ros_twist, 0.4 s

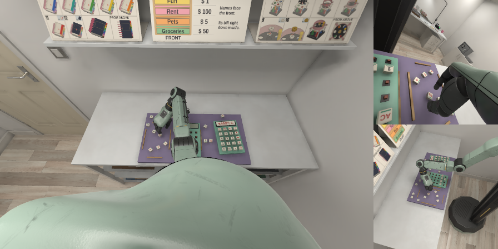R 499 313 931, -3 13 -99, -89 44 9, 21, tips 19 28 149, 20 84 150, 8 53 90, -14 49 79. Base. Camera 95 22 1754, 50 16 -85, 31 -95 0

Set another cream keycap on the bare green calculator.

twist: {linear: {x: 0.001, y: 0.067, z: -0.052}, angular: {x: 0.06, y: -0.02, z: 0.41}}
gripper: {position: 0.021}
thumb: {thumb_x: 0.000, thumb_y: 0.000, thumb_z: 0.000}
index: {index_x: 0.000, index_y: 0.000, index_z: 0.000}
middle: {middle_x: 0.000, middle_y: 0.000, middle_z: 0.000}
ring: {ring_x: 0.000, ring_y: 0.000, ring_z: 0.000}
cmd_vel: {linear: {x: 0.000, y: 0.000}, angular: {z: 0.000}}
